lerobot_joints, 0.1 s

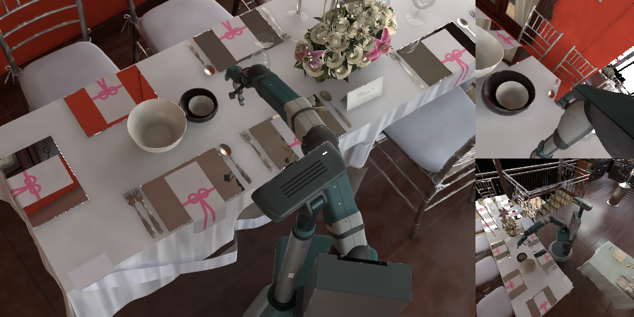R joints -34 38 75 30 0, 626 401 130, 0 0 -100, 83 56 0, 66, tips 15 -8 124, 16 104 124, 7 43 74. Torso joints 476. Camera -721 308 1999, 50 2 -86, 12 -99 4
{"j1.pos": -34.1, "j2.pos": 38.1, "j3.pos": 75.0, "j4.pos": 29.7, "j5.pos": 0.1, "grip.pos": 69, "thumb_x.pos": 15.3, "thumb_y.pos": -7.6, "thumb_z.pos": 124.4, "index_x.pos": 15.5, "index_y.pos": 103.6, "index_z.pos": 124.5, "middle_x.pos": 6.5, "middle_y.pos": 43.1, "middle_z.pos": 73.7, "t1.pos": 476.0}

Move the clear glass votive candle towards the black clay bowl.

{"j1.pos": -29.4, "j2.pos": 38.3, "j3.pos": 76.6, "j4.pos": 28.0, "j5.pos": -0.1, "grip.pos": 69, "thumb_x.pos": 15.4, "thumb_y.pos": -7.8, "thumb_z.pos": 124.7, "index_x.pos": 15.5, "index_y.pos": 102.4, "index_z.pos": 125.0, "middle_x.pos": 6.5, "middle_y.pos": 43.5, "middle_z.pos": 73.5, "t1.pos": 475.9}
